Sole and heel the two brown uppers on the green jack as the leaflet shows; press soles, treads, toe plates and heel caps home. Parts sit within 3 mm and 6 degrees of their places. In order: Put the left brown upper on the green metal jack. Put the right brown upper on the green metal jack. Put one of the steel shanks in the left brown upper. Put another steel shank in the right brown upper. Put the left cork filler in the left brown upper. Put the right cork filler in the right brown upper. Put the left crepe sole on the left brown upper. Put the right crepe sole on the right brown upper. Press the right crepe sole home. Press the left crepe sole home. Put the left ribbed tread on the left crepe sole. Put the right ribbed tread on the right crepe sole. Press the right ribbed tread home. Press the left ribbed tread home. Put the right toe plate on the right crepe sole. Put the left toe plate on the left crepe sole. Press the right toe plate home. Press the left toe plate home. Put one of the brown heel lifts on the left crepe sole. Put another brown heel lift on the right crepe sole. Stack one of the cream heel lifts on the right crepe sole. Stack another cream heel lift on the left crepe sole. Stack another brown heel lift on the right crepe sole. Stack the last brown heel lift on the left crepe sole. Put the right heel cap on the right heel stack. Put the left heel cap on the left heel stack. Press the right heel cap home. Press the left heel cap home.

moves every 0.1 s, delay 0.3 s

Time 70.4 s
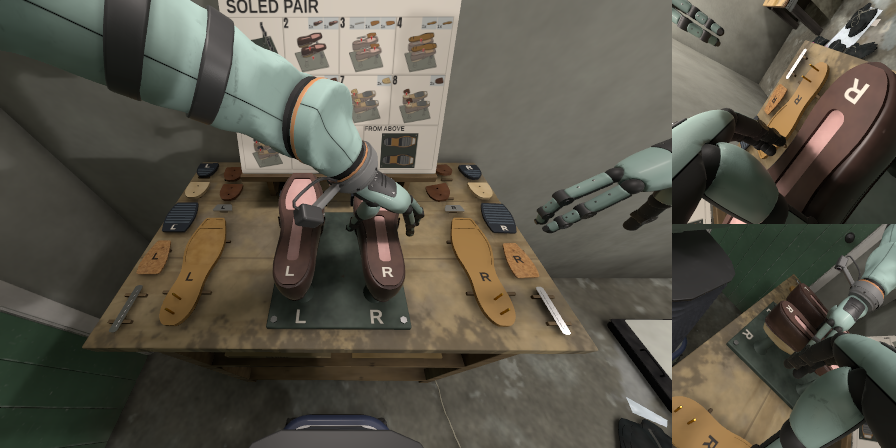C550 R573554293500600500400500502080t512489603i517589604m503590605e625524231 L514572307500599515400500505081t512508604i518414605m504413605e435491275 E500533

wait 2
L499494499
L499485499
L499477499
L499471498
L490471498
L475476496499499500500e473498493
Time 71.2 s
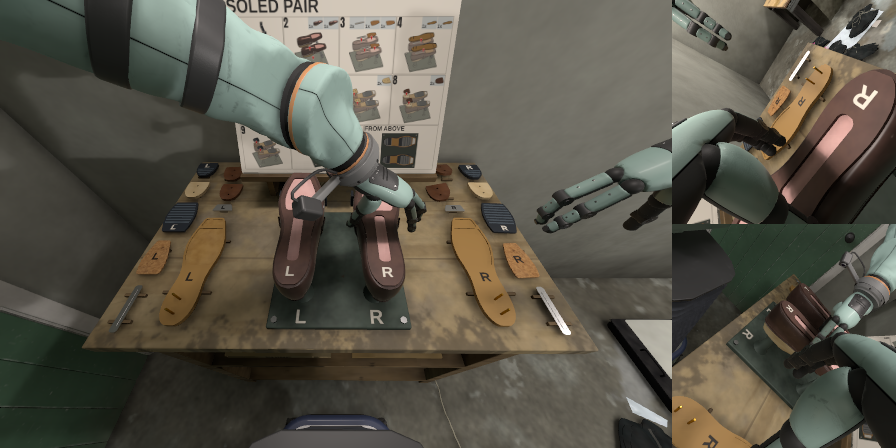C550 R573554293500600500400500502080t512489603i517589604m503590605e625524231 L514568307500599515400500505081t512508604i518414605m504413605e434490274 E500533

L461483494497499500500e457506496
L452491493497500500500e449513496
L447496493497500500500e445520495
L446497492e447521490
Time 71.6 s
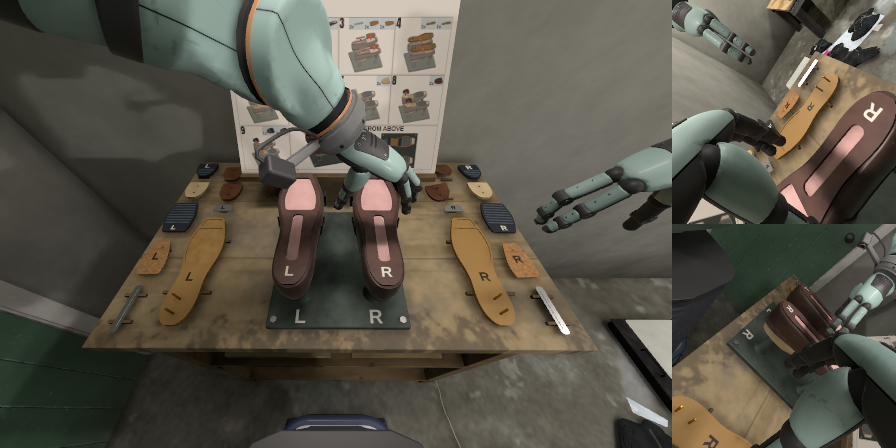C550 R573554293500600500400500502080t512489603i517589604m503590605e625524231 L507558306500599514400500504081t512508604i518414605m504413605e427487269 E500533

L447497492497499501500e451522486
L447497491497499501500e455523483
L447497492497500501500e457525480
L447497492497500501500e462525478
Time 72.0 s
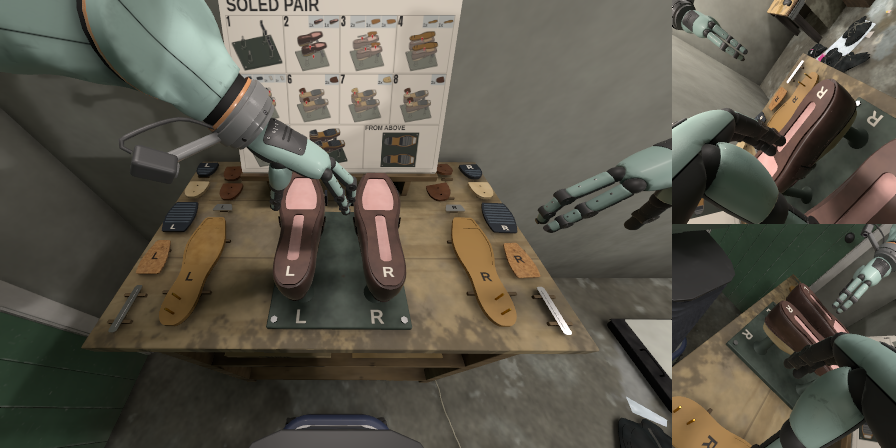C550 R573553293500600500400500502080t512489603i517589604m503590605e625524231 L485556303501599511400501504081t512508604i518414605m504413605e404494265 E500533

L446498492497499501500
L446496492497499501500
L447496492497500501500
L447496492497500501500
